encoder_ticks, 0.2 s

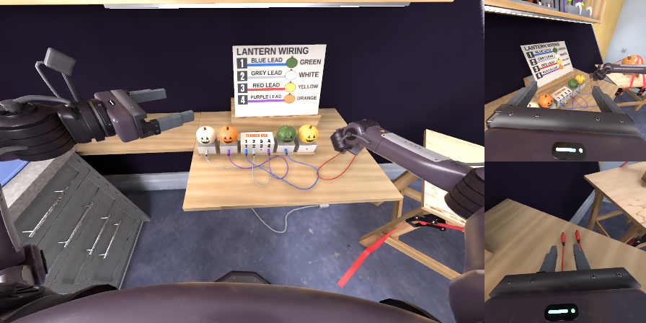R joints 77 48 -92 68 -48 -54 -35, 688 -472 52, 52 -63 -58, -77 -64 0, 32. L joints 17 49 28 141 -71 0 -87, 452 168 378, 71 -67 -19, -69 -72 -3, 110. Torso joints 680. Base. Camera 132 3 568, 65 3 -76, 4 -100 0
2922,2597,1004,2825,1506,1436,1647,32,2243,2611,2367,3655,1244,2047,1056,110,680,0,0,2048

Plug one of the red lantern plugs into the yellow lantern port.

2924,2574,981,2755,1561,1480,1599,32,2244,2611,2366,3655,1244,2047,1056,110,680,0,0,2048
